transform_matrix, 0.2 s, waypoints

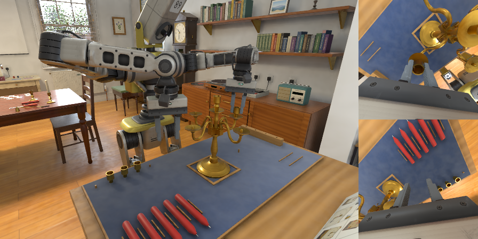R 450 -163 1053, 0 0 -100, -37 -93 0, 43. L 414 185 1060, 1 -9 -100, -78 -62 5, 26. Base. Camera 941 -453 1316, -78 52 -35, 56 83 -1
right matrix: 0.930 -0.368 -0.002 0.450 -0.368 -0.930 -0.001 -0.163 -0.001 0.001 -1.000 1.053; gripper: 0.043
left matrix: 0.627 -0.779 0.009 0.414 -0.775 -0.625 -0.095 0.185 0.079 0.052 -0.995 1.060; gripper: 0.026
base: 0.000 0.000 0.000

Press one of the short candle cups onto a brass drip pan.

right matrix: 0.930 -0.368 -0.002 0.450 -0.368 -0.930 -0.001 -0.163 -0.002 0.002 -1.000 1.053
left matrix: 0.627 -0.779 0.004 0.414 -0.772 -0.621 -0.136 0.187 0.108 0.082 -0.991 1.051; gripper: 0.000
